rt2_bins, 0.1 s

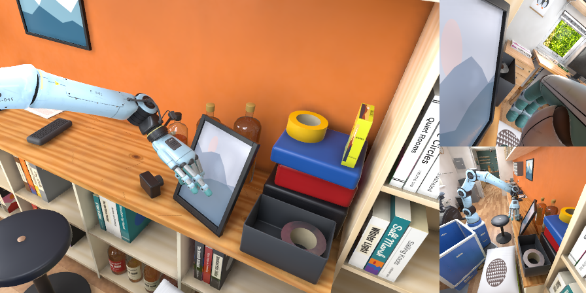R 403 -682 161, -15 -15 -98, -81 -55 21, 38, tips 18 32 148, 25 87 149, 5 87 149, -21 172 116, -46 147 101. Camera -276 -507 784, 77 -30 -57, -32 -94 7

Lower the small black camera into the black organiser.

0 144 138 123 130 127 122 171 128 128 128 128 128 128 128 128 128 128 128 128 128 128 128
